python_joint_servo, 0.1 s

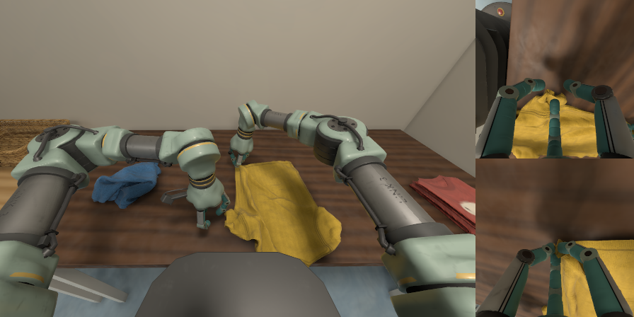R joints 94 6 -102 55 -98 85 -40, 631 7 833, 5 21 -98, -47 -86 -21, 3, tips 0 -6 148, 9 8 147, -8 6 147. L joints 92 28 -86 128 -124 114 111, 363 83 869, 0 0 -100, 66 75 0, 35, tips 0 25 147, 22 -13 146, -21 -13 146. Torso joints 254. Base. Head 0 40. Camera 112 1 1299, 76 0 -65, 0 -100 0
right.servo_j([1.640, 0.107, -1.787, 0.954, -1.716, 1.484, -0.705])
right.gripper.move(0.003)
right.move_thumb(0.000, -0.006, 0.148)
right.move_index(0.009, 0.008, 0.147)
right.move_middle(-0.008, 0.006, 0.147)
left.servo_j([1.602, 0.483, -1.500, 2.230, -2.158, 1.991, 1.946])
left.gripper.move(0.035)
left.move_thumb(0.000, 0.025, 0.147)
left.move_index(0.022, -0.013, 0.146)
left.move_middle(-0.021, -0.013, 0.146)
torso.move(0.254)
base.move(0.000, 0.000, 0.000)
head.move(0.000, 0.699)

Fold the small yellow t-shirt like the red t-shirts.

right.gripper.move(0.047)
right.move_thumb(0.000, 0.028, 0.121)
right.move_index(-0.028, -0.016, 0.111)
right.move_middle(0.030, -0.018, 0.109)
left.servo_j([1.562, 0.447, -1.491, 2.217, -2.203, 2.012, 2.112])
left.gripper.move(0.028)
left.move_thumb(0.000, 0.022, 0.146)
left.move_index(0.019, -0.011, 0.145)
left.move_middle(-0.018, -0.011, 0.145)
